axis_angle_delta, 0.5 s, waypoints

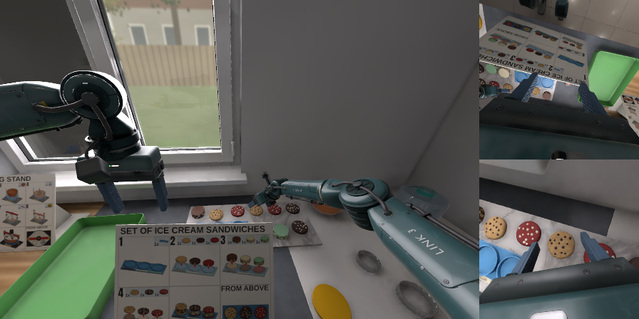R 704 -134 74, 51 30 -81, 50 -87 0, 80. L 377 178 386, 0 0 -100, 0 100 0, 80. Base. Head -4 28. Camera 120 -6 620, 88 -6 -47, -7 -100 0

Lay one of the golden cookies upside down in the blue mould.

right position: 0.2 0.3 -4.0
left position: 0.0 0.0 0.0; rotation: -0.56 0.81 0.18 0.1
base: 0.0 0.0 0.0
